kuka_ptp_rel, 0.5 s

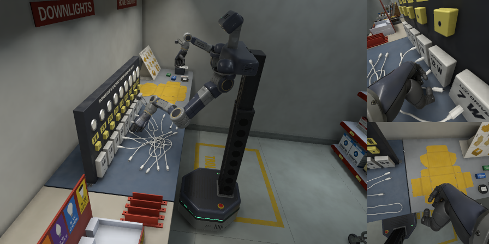R joints 92 88 -68 101 97 -100 54, 356 -387 302, -27 51 -82, 69 -49 -53, 10, tips 17 29 106, 18 65 108, 6 43 75, -10 41 66, -21 39 59. L joints 27 52 -89 74 9 -89 144, 591 185 38, 46 -9 -88, -18 -98 0, 10, tips 17 -29 106, 17 -65 108, 6 -44 74, -10 -40 66, -22 -39 60. Torso joints 643. Base. Camera 227 1400 850, 3 -86 -50, -99 -8 8

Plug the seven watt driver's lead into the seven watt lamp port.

R: PTP_REL {A1 0.05, A2 0.01, A3 0.03, A4 0.10, A5 0.03, A6 -0.01, A7 0.05}
R: GRIP(9.4)
L: PTP_REL {A1 -6.41, A2 -1.20, A3 2.05, A4 -10.31, A5 -0.68, A6 5.61, A7 1.53}
L: GRIP(10.6)
